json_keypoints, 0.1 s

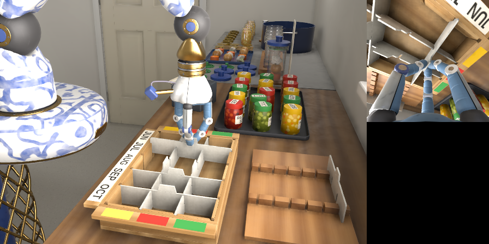R 449 39 71, 0 -2 -100, -1 100 -2, 0, tips 0 -10 146, 6 4 146, -6 4 146. Base. Camera 611 -691 427, -22 89 -39, 97 24 0
{"arm": {"points": [448.6, 41.8, 190.9, 449.1, 29.1, 71.1, 448.9, 49.1, 70.7], "thumb": [0.0, -9.6, 146.5], "index": [5.8, 4.0, 145.8], "middle": [-6.2, 3.8, 146.0]}, "base": [0.0, 0.0, 0.000]}

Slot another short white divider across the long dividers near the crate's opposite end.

{"arm": {"points": [447.6, 41.6, 184.6, 448.2, 29.0, 64.9, 448.0, 48.9, 64.4], "thumb": [-2.0, 5.4, 137.4], "index": [-3.4, -6.0, 138.7], "middle": [4.9, -7.2, 137.1]}, "base": [0.0, -0.1, 0.000]}
